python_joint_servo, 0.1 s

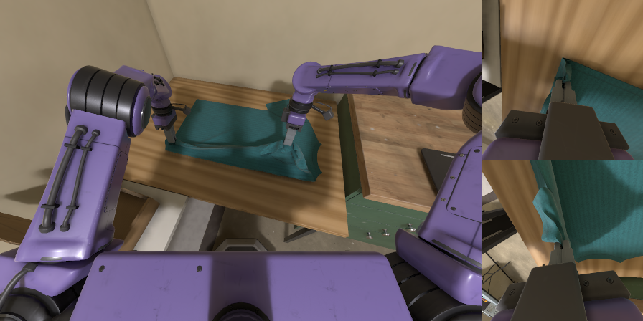R joints 132 24 34 91 -10 -86 -15, 494 -173 143, -26 7 -96, 91 -31 -26, 4. L joints 119 -10 -22 68 44 -81 92, 568 301 68, -23 6 -97, 97 -9 -23, 5. Torso joints 705. Base. Head 0 58. Camera 119 0 607, 53 0 -85, 0 -100 0
right.servo_j([2.301, 0.420, 0.600, 1.583, -0.167, -1.498, -0.261])
right.gripper.move(0.004)
left.servo_j([2.071, -0.183, -0.386, 1.195, 0.775, -1.406, 1.605])
left.gripper.move(0.005)
torso.move(0.705)
base.move(0.000, 0.000, 0.000)
head.move(0.001, 1.011)

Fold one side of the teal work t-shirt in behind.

right.servo_j([2.219, 0.396, 0.606, 1.468, -0.174, -1.511, -0.271])
right.gripper.move(0.006)
left.servo_j([2.020, -0.177, -0.397, 1.112, 0.790, -1.467, 1.722])
left.gripper.move(0.007)
